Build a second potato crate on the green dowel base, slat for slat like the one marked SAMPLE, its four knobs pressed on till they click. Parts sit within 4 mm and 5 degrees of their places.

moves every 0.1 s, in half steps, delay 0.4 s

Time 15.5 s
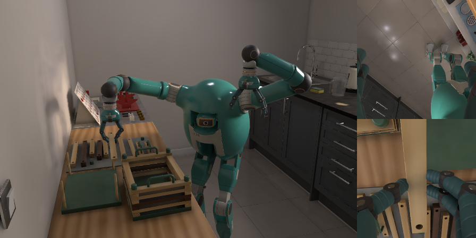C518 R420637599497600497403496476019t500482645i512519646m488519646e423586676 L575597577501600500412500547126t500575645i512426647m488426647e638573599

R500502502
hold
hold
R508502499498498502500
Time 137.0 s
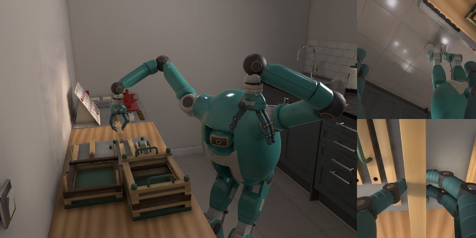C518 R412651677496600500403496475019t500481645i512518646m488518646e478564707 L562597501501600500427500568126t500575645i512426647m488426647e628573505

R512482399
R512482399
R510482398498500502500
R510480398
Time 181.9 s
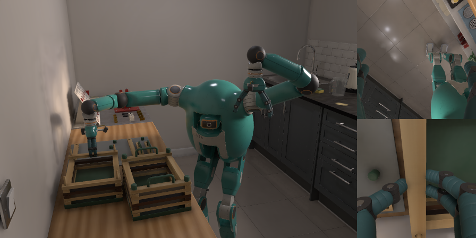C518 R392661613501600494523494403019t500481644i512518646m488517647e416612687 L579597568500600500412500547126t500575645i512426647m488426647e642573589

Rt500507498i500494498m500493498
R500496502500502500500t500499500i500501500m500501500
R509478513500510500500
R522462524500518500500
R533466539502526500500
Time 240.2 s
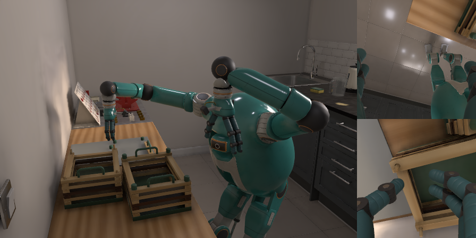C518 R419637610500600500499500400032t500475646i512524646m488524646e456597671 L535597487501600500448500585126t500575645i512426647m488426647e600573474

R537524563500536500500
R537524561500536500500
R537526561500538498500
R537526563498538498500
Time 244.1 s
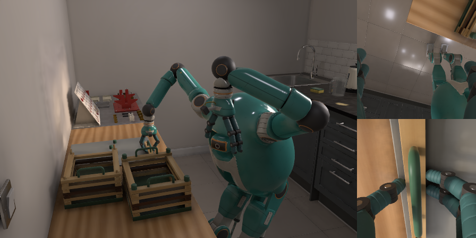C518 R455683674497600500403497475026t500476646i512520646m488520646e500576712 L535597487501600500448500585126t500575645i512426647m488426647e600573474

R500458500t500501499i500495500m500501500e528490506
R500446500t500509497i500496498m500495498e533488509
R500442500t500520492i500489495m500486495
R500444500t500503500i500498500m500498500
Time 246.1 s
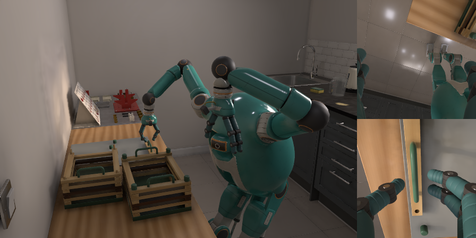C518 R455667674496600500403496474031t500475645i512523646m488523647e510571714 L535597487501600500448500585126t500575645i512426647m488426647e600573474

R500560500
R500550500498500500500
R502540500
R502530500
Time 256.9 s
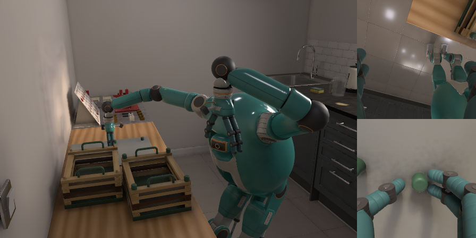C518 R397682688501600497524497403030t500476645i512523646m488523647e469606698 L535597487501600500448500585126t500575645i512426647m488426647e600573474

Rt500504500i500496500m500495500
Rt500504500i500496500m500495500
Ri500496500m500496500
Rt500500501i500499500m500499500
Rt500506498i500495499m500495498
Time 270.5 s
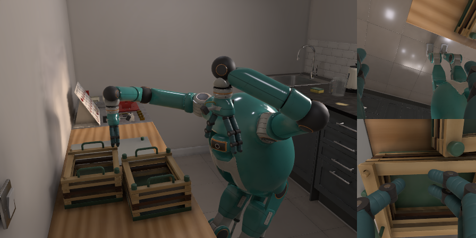C518 R423641600500600497525497403030t500476645i512523647m488523646e454600666 L535597487500600500448500585126t500575645i512426647m488426647e600573474

R478510603e539476559
R478510603
R478512603
R478512603
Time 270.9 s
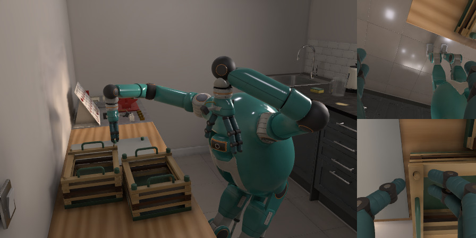C518 R418644623500600497525497403030t500476645i512523647m488523646e460599683 L535597487501600500448500585126t500575645i512426647m488426647e600573474

R478512601
R478510601
R476510602
R476512602
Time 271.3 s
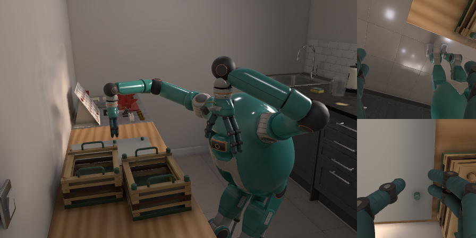C518 R413646645500600497525497403030t500476645i512523647m488523646e469595695 L535597487501600500448500585126t500575645i512426647m488426647e600573474

R476512602
R478512603
R478512601
R478516597
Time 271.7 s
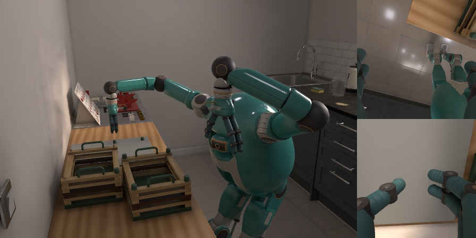C518 R407649668500600497525497403030t500476645i512523647m488523646e475592701 L535597487501600500448500585126t500575645i512426647m488426647e600573474

R479526589
R482536579
R485544563
R488552547
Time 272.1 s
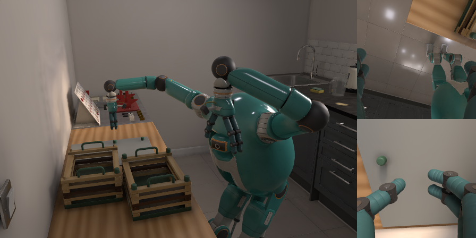C518 R403651690501600497525497403030t500476645i512523647m488523646e477592703 L535597487500600500448500585126t500575645i512426647m488426647e600573474

R492558531
R495558518
R497546508
R500522504
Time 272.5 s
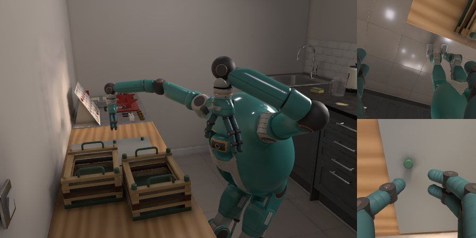C518 R399658705501600497525497403030t500476645i512523647m488523646e474597702 L535597487501600500448500585126t500575645i512426647m488426647e600573474

hold
hold
hold
hold
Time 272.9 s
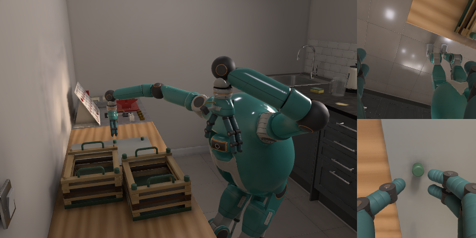C518 R398671709501600497525497403030t500476645i512523647m488523646e472603700 L535597487501600500448500585126t500575645i512426647m488426647e600573474

hold
R500498498
hold
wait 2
R500530500
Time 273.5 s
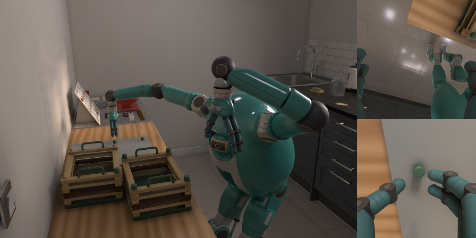C518 R398671710500600498525498403030t500476645i512523647m488523646e472603700 L535597487501600500448500585126t500575645i512426647m488426647e600573474

R500556500498502500500
R500558500
R498542500e496514494
R500522500e496504496
hold
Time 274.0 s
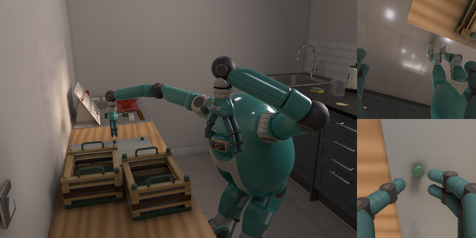C518 R398673709500600498525498403030t500476645i512523647m488523646e472603700 L535597487501600500448500585126t500575645i512426647m488426647e600573474

R500500500
hold
Rt500504500i500496500m500496500
R500498500t500505500i500495500
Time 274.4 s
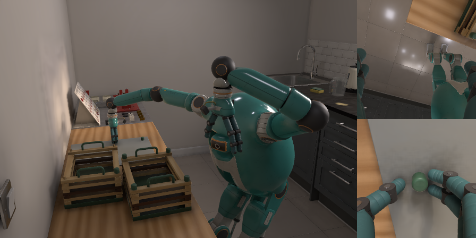C518 R398682709500600497524497403030t500476645i512523647m488523646e470607699 L535597487501600500448500585126t500575645i512426647m488426647e600573474

R500496500t500505500m500496500
Rt500505500i500495500m500496500
Rt500504500i500495500m500496500
Rm500496500
Rt500505498i500496499m500496499
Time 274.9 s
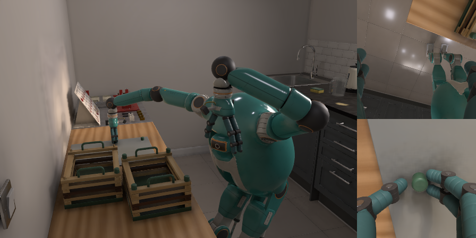C518 R398682709500600497524497403023t500480645i512520647m488520646e470607699 L535597487501600500448500585126t500575645i512426647m488426647e600573474

Rt500511495i500492497m500492497
R502496500t500514494i500490496m500491496
R502482500t500511496i500492497m500492497
R500466500i500491497m500491497
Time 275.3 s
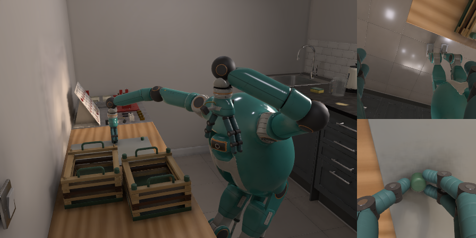C518 R398682709500600497524497403016t500483646i512516647m488517647e470607699 L535597487501600500448500585126t500575645i512426647m488426647e600573474

R500446500
R500438500i500492497m500492497
R500458500
R500486500t500509497m500493498
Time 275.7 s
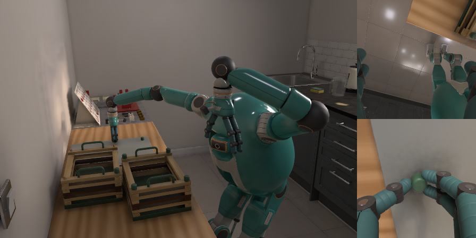C518 R398679709500600497524497403012t500486644i512515646m488516646e471606700 L535597487501600500448500585126t500575645i512426647m488426647e600573474

Ri500493498
R500500500
R500498494t500508497i500494498m500494498
R506490468t500507497
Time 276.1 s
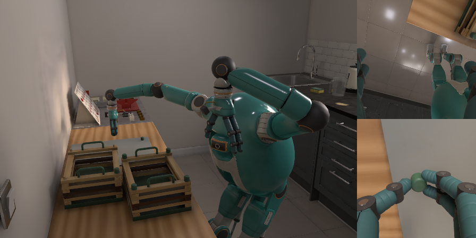C518 R398669709500600497524497403012t500486645i512514646m488516646e472602700 L535597487501600500448500585126t500575645i512426647m488426647e600573474

R513482439t500506498i500495498
R518474419m500495498
R521470405498500500500t500505498
R522468399
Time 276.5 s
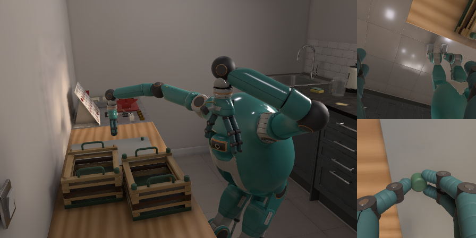C518 R398669708500600497524497403012t500486645i512515646m488516646e472601700 L535597487501600500448500585126t500575645i512426647m488426647e600573474

R522468399496498498500i500496498m500496499
R522468401
R522470399t500507497i500495498m500495498
R522470399m500494498
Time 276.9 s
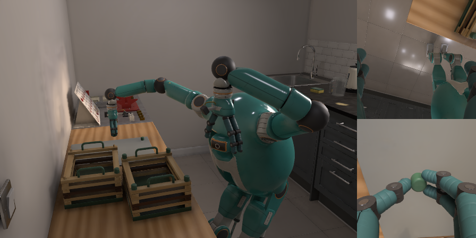C518 R402663690500600497524497403013t500485645i512515646m488516646e476595703 L535597487501600500448500585126t500575645i512426647m488426647e600573474

R522470399498500498500t500507497i500494498e481502480
R520468401t500508497i500493498m500493498
R520468401496500498500
R522470403
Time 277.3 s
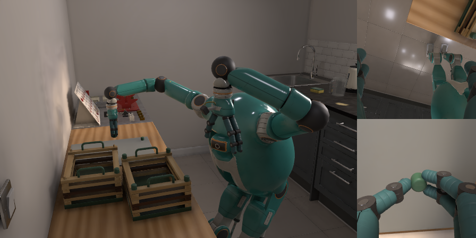C518 R407656668501600495525495403013t500485645i512515646m488516646e476593702 L535597487501600500448500585126t500575645i512426647m488426647e600573474

R522472403
R519474407498500500500
R517480415
R516492427
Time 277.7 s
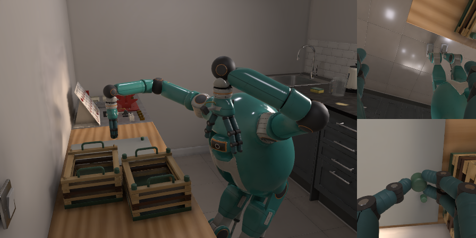C518 R412649646502600494525494403012t500486645i512515646m488516646e471595697 L535597487501600500448500585126t500575645i512426647m488426647e600573474

R513502441498500500500t500507498i500494498m500494498
R507504466
hold
R500500500i500495498
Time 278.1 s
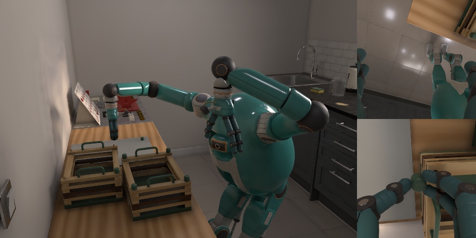C518 R416644626502600493525493403012t500486645i512515646m488516646e464598689 L535597487501600500448500585126t500575645i512426647m488426647e600573474

Rt500506497m500495498
Rt500506498i500496499
Rt500505498
Rt500506498
R500502502i500495498
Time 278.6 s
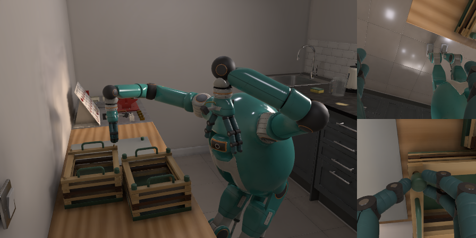C518 R418644620502600492525492403013t500485645i512515646m488516646e461599684 L535597487501600500448500585126t500575645i512426647m488426647e600573474

hold
hold
hold
R498506498504500500500
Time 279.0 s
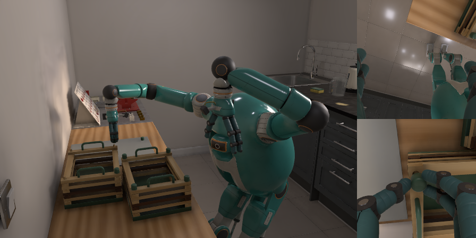C518 R418644620502600492525492403013t500485645i512515646m488516646e461599684 L535597487501600500448500585126t500575645i512426647m488426647e600573474

R496514496506500498500
R496518496
R500516498e502498502
R502516500
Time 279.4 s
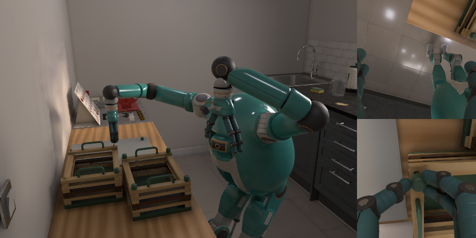C518 R418645620502600492525492403013t500485645i512515646m488516646e461599684 L535597487501600500448500585126t500575645i512426647m488426647e600573474

R500514500
R500512500
hold
hold
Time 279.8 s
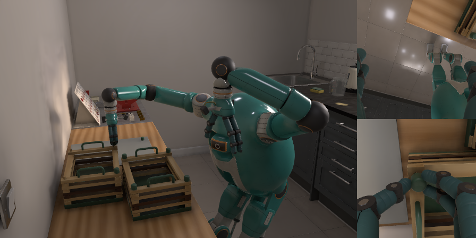C518 R417648620503600495525495403013t500485645i512515646m488516646e460600683 L535597487501600500448500585126t500575645i512426647m488426647e600573474

Rt500503499i500498500m500498500
Rt500500499i500500501m500499500
Rt500498500i500502500m500501500
Rt500497500i500503500m500503500
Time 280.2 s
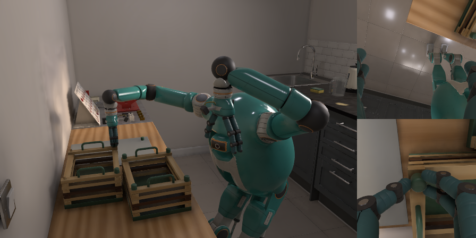C518 R417650620502600495525495403013t500485645i512515646m488516646e460600683 L535597487501600500448500585126t500575645i512426647m488426647e600573474

Rt500496500i500504499m500504500
Rt500493500i500506500m500507500
Ri500505500m500505500
Rm500503500
Ri500502500
hold
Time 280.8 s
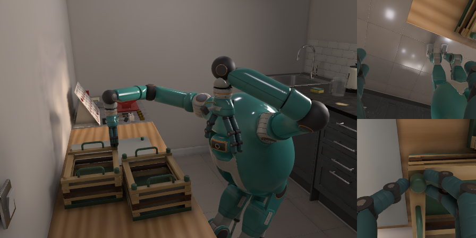C518 R417650620502600495525495403020t500481645i512518646m488519646e460600683 L535597487501600500448500585126t500575645i512426647m488426647e600573474

R500492500502500502500
R500476502
R500470494504500502500
R504474480504500502500
R506486470504500500500
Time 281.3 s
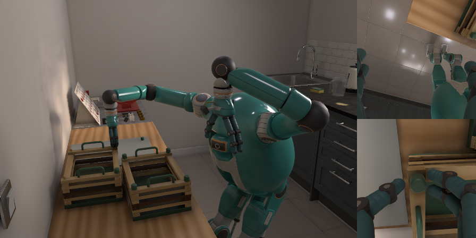C518 R417650620502600495525495403029t500476645i512522646m488523646e460600683 L535597487501600500448500585126t500575645i512426647m488426647e600573474

R507496466504500500500
R506508472
R505514486
R502516498
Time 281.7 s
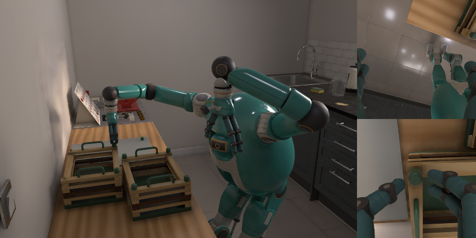C518 R418645618501600497525497403029t500476645i512523646m488523646e459599681 L535597487501600500448500585126t500575645i512426647m488426647e600573474

R500518502
R500520500
hold
R498508502t500498502
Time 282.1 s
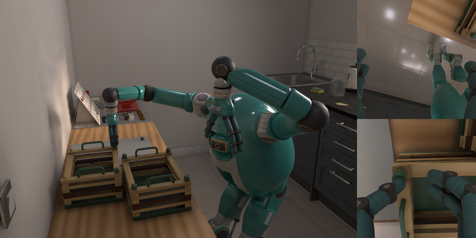C518 R419646613501600499525499403029t500476645i512523646m488523646e457600677 L535597487501600500448500585126t500575645i512426647m488426647e600573474

R500490504t500497502
R497482514t500497502
R492486529496500500500t500499501
R491502535496500500500
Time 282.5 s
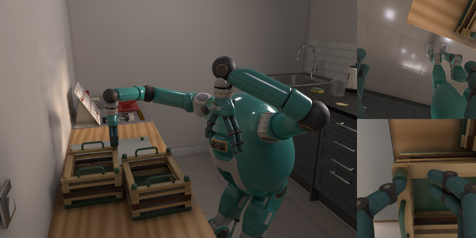C518 R419646613500600500525500403028t500478644i512523646m488523646e457601677 L536597487501600500448500585126t500575645i512426647m488426647e600573474

R494516530t500501499
R497522516498500500500
R498526506
R498522500
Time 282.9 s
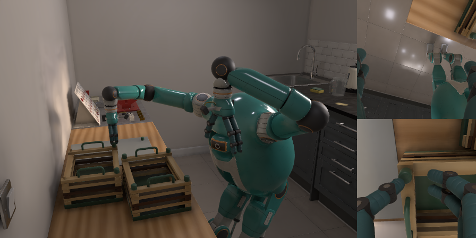C518 R418644616500600499525499403031t500475646i512523646m488523646e458600679 L535597487501600500448500585126t500575645i512426647m488426647e600573474

R500512500
hold
hold
hold
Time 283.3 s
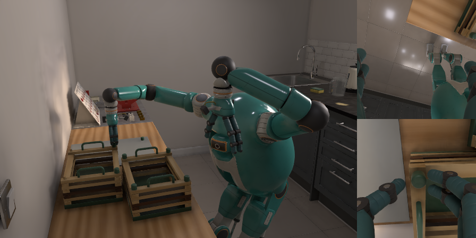C518 R417648620501600497525497403029t500476645i512523646m488523646e460601683 L535597487501600500448500585126t500575645i512426647m488426647e600573474

Rt500504500i500496500m500496500
hold
Rt500504500i500496500m500496500
Rt500504500i500496500m500496500
Rt500504500i500496500m500496500
Rt500504500i500496500m500496500
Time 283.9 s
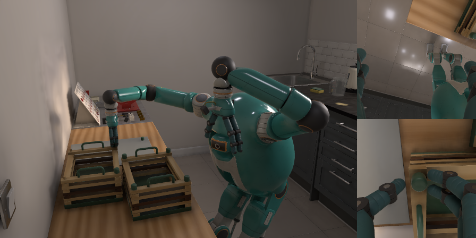C518 R417650620501600497525497403028t500477645i512522646m488522646e460601683 L535597487501600500448500585126t500575645i512426647m488426647e600573474

Rt500504499i500496499m500496499
Rt500511495i500491496m500491496
Rt500512495i500490496m500490496
Rt500512495i500489496m500489496
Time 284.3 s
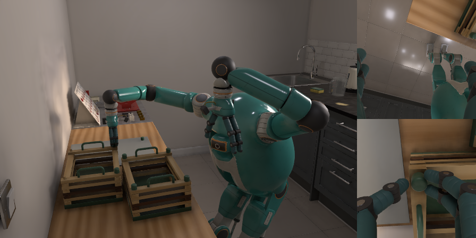C518 R417650620501600497525497403019t500482645i512518647m488518646e460601683 L535597487501600500448500585126t500575645i512426647m488426647e600573474

R500498502t500513495i500488496m500488496
R500496502
R500494500
R500492500t500512495i500489496
R500492500t500511495i500490496m500489496
Rt500510496i500491497m500490497
Rt500509496i500492497m500491497
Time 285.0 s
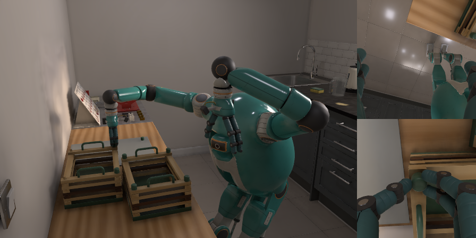C518 R417650620501600497525497403011t500486644i512515646m488515646e460601683 L535597487501600500448500585126t500575645i512426647m488426647e600573474

Rt500508496
Rt500507497i500493498m500492497
Rt500504499i500496499m500496499
R500494502t500501500i500499500m500500501
Rt500499500i500501500m500502500
Rt500497499i500503499m500502499
Rt500495500i500504499m500504499
Rt500493501i500507500m500506500
